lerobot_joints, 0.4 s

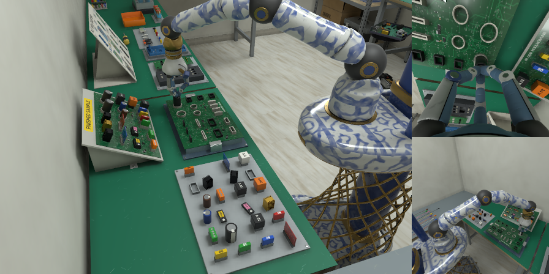R joints 18 58 -17 58 16 66 -28, 609 -270 85, 1 0 -100, 99 -11 1, 0, tips 0 -6 146, 6 4 146, -6 4 146. Torso joints 535. Base. Camera 632 792 697, -10 -78 -62, -99 14 -2
{"j1.pos": 18.1, "j2.pos": 58.3, "j3.pos": -17.3, "j4.pos": 57.8, "j5.pos": 16.3, "j6.pos": 65.5, "j7.pos": -27.8, "grip.pos": 0, "thumb_x.pos": 0.0, "thumb_y.pos": -6.3, "thumb_z.pos": 146.4, "index_x.pos": 5.8, "index_y.pos": 3.9, "index_z.pos": 146.5, "middle_x.pos": -5.9, "middle_y.pos": 3.8, "middle_z.pos": 146.4, "t1.pos": 534.6, "forward.pos": 0.0, "left.pos": 0.0, "turn_left.pos": 0.0}

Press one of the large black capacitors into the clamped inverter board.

{"j1.pos": 15.1, "j2.pos": 53.3, "j3.pos": -17.8, "j4.pos": 62.4, "j5.pos": 15.6, "j6.pos": 66.2, "j7.pos": -24.7, "grip.pos": 27, "thumb_x.pos": 0.0, "thumb_y.pos": -28.3, "thumb_z.pos": 146.9, "index_x.pos": 24.5, "index_y.pos": 14.1, "index_z.pos": 146.8, "middle_x.pos": -24.7, "middle_y.pos": 14.0, "middle_z.pos": 146.7, "t1.pos": 534.6, "forward.pos": 0.1, "left.pos": 0.0, "turn_left.pos": 0.0}
